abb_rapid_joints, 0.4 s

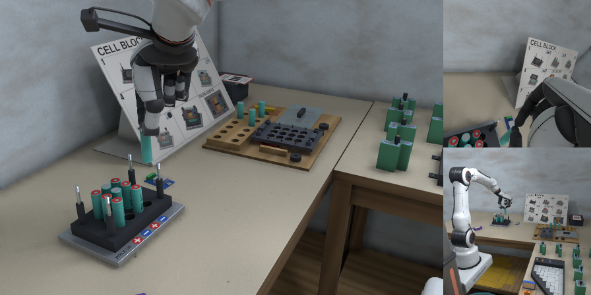R joints -8 5 105 -48 51 57, 663 14 173, 8 8 -99, 76 -65 1, 2, tips 25 50 155, 26 82 157, 10 64 89, -14 60 80, -31 59 72. Torso joints 395. Base. Camera 173 497 469, 51 -74 -44, -83 -56 0
MoveAbsJ [-7.7,5.3,104.9,-47.9,51.4,56.6], vmax, fine, tool0;
g_MoveTo 2.0;
Set_thumb [24.6,49.6,154.7];
Set_index [25.5,81.9,157.0];
Set_middle [9.5,64.0,89.3];
Set_ring [-14.3,60.0,79.7];
Set_little [-31.1,59.1,72.0];
Set_torso [395.5];
Set_base [0.0,0.0,0.0];

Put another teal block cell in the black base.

MoveAbsJ [-15.5,6.6,106.6,-52.5,53.4,66.0], vmax, fine, tool0;
g_MoveTo 0.0;
Set_thumb [25.4,57.1,151.5];
Set_index [26.6,74.6,153.4];
Set_middle [9.5,63.4,89.6];
Set_ring [-14.6,60.3,79.5];
Set_little [-30.4,58.8,72.2];
